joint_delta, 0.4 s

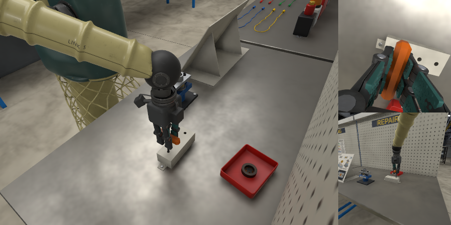R joints 136 43 31 102 -60 -64 37, 740 -343 965, -1 0 -100, 4 100 0, 16. Torso joints 585. Base. Camera 1014 -677 1458, -46 58 -67, 82 57 -6

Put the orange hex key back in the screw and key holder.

R498500497503497507501528 B500500500
